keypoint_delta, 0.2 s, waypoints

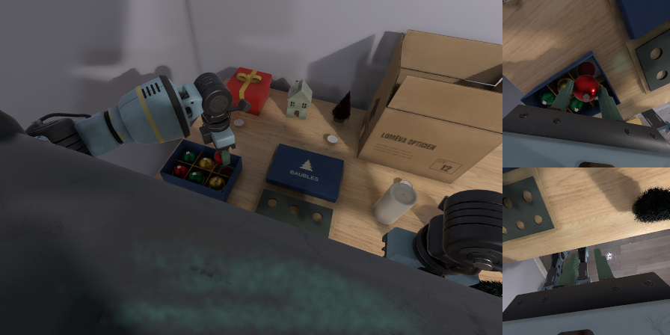R 267 481 106, 0 100 0, 94 -1 -35, 30. L -82 551 441, 1 100 0, 41 0 -91, 46. Base. Head 21 54. Camera 1430, 0 81 58, 100 0 0

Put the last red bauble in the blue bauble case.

R500500500 L499515501499500504503500496 B500500500 E500500
